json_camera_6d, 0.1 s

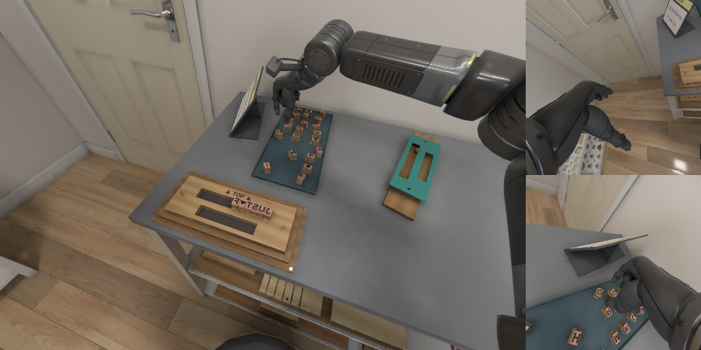R 53 -169 577, -5 66 75, -42 -69 58, 16, tips 15 25 124, 15 69 125, 6 43 74, -10 40 66, -21 39 60. L -386 -13 156, -5 66 75, 20 74 -64, 96, tips 15 12 123, 21 -106 124, 4 -106 125, -13 -107 122, -28 -104 102. Base. Head -12 35. Camera 404, 5 -66 -75
{"right": {"position": [0.053, -0.169, 0.577], "rotation": [-0.905, 0.288, -0.313, -0.422, -0.693, 0.584], "gripper": 0.016, "thumb": [0.015, 0.025, 0.124], "index": [0.015, 0.069, 0.125], "middle": [0.006, 0.043, 0.074], "ring": [-0.010, 0.040, 0.066], "little": [-0.021, 0.039, 0.060]}, "left": {"position": [-0.386, -0.013, 0.156], "rotation": [0.979, -0.119, 0.166, 0.198, 0.743, -0.639], "gripper": 0.096, "thumb": [0.015, 0.012, 0.123], "index": [0.021, -0.106, 0.124], "middle": [0.004, -0.106, 0.125], "ring": [-0.013, -0.107, 0.122], "little": [-0.028, -0.104, 0.102]}, "base": [0.000, 0.000, 0.000], "head": [-0.205, 0.613]}

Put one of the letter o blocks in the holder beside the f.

{"right": {"position": [0.051, -0.151, 0.599], "rotation": [-0.905, 0.288, -0.315, -0.423, -0.694, 0.582], "gripper": 0.016, "thumb": [0.015, 0.025, 0.124], "index": [0.015, 0.068, 0.125], "middle": [0.006, 0.044, 0.074], "ring": [-0.010, 0.040, 0.065], "little": [-0.021, 0.039, 0.060]}, "left": {"position": [-0.386, -0.013, 0.156], "rotation": [0.979, -0.119, 0.165, 0.198, 0.743, -0.639], "gripper": 0.096, "thumb": [0.015, 0.012, 0.123], "index": [0.021, -0.106, 0.124], "middle": [0.004, -0.106, 0.125], "ring": [-0.013, -0.107, 0.122], "little": [-0.028, -0.104, 0.102]}, "base": [0.000, 0.000, 0.000], "head": [-0.202, 0.611]}
